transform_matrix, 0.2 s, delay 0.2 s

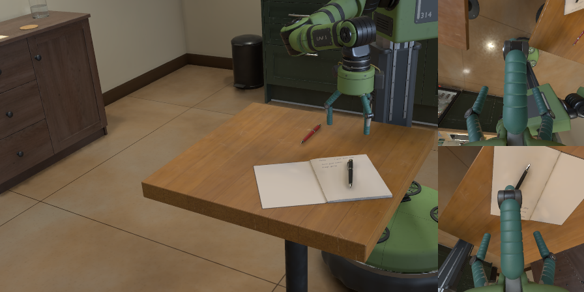R 480 -435 132, 0 0 -100, 57 -82 0, 101. L 471 -30 460, 0 0 -100, 0 -100 0, 102. Camera 1569 -969 679, -88 16 -44, 21 97 -8
right matrix: 0.823 0.568 0.002 0.480 0.568 -0.823 -0.002 -0.435 0.000 0.003 -1.000 0.132; gripper: 0.101
left matrix: 1.000 0.000 0.000 0.471 0.000 -1.000 0.000 -0.030 0.000 0.000 -1.000 0.460; gripper: 0.102

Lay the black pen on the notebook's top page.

done
